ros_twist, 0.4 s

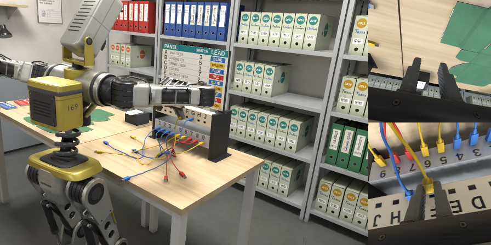R 522 -186 203, 56 -10 -82, 17 99 0, 15. L 379 378 185, 49 -9 -87, 18 98 0, 29. Base. Camera -805 -940 647, 84 46 -30, 50 -86 7

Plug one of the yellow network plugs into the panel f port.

right_twist: {linear: {x: 0.002, y: 0.001, z: -0.001}, angular: {x: 0.00, y: 0.00, z: 0.00}}
right_gripper: {position: 0.000}
left_twist: {linear: {x: 0.000, y: 0.000, z: 0.000}, angular: {x: 0.00, y: 0.00, z: 0.00}}
left_gripper: {position: 0.029}
cmd_vel: {linear: {x: 0.000, y: 0.000}, angular: {z: 0.000}}
